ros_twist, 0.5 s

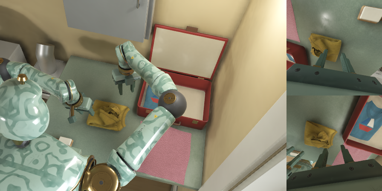R 529 -183 176, -10 -6 -99, 57 -82 -1, 42. L 411 -39 105, 22 -20 -95, 0 98 -21, 42. Base. Camera -136 -354 1114, 57 8 -81, 25 -96 8

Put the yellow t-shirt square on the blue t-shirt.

right_twist: {linear: {x: 0.013, y: 0.065, z: -0.022}, angular: {x: -0.10, y: 0.03, z: -0.58}}
right_gripper: {position: 0.042}
left_twist: {linear: {x: -0.002, y: 0.002, z: -0.024}, angular: {x: 0.00, y: 0.00, z: 0.00}}
left_gripper: {position: 0.042}
cmd_vel: {linear: {x: 0.000, y: 0.000}, angular: {z: 0.000}}
